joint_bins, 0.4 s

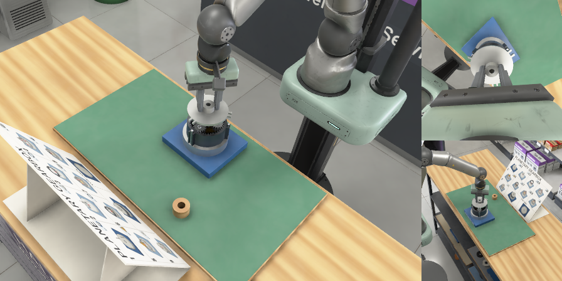R joints 10 14 -2 112 1 55 -67, 475 -86 160, 0 0 -100, 82 -57 0, 29. Torso joints 502. Camera 1027 360 866, -51 -40 -76, -68 73 8

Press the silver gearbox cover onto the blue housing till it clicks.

128 130 128 128 127 129 129 0 128
